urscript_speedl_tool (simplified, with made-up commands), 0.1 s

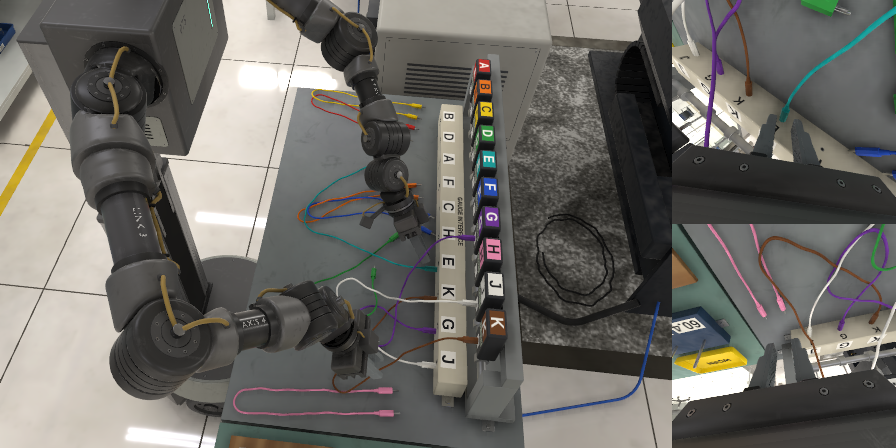R 80 1041 437, 49 87 -6, 11 0 99, 22. L 205 1114 733, 44 76 -48, 9 50 86, 22. Base. Camera 1178, 0 81 59, 100 -1 0

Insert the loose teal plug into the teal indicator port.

right: speedl(in_tool([0.000, 0.000, 0.000, 0.00, 0.00, 0.00]), a=5)
right: rq_move(204)
left: speedl(in_tool([0.000, 0.003, -0.204, 0.00, 0.00, 0.00]), a=5)
left: rq_move(204)
set_base([0.000, 0.000, 0.00])
